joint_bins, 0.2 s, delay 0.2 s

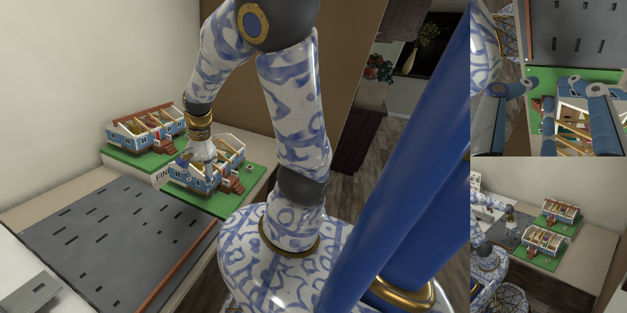R joints -76 26 -89 135 32 52 -8, 346 -13 150, -4 -1 -100, 89 -46 -4, 34, tips 0 -25 146, 21 12 146, -22 13 147. Torso joints 537. Base. Camera 27 415 558, 38 -77 -51, -88 -48 7

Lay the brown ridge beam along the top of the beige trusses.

114 129 145 136 137 116 120 61 128 128 128 128 128 128 128 128 128 128 128 128 128
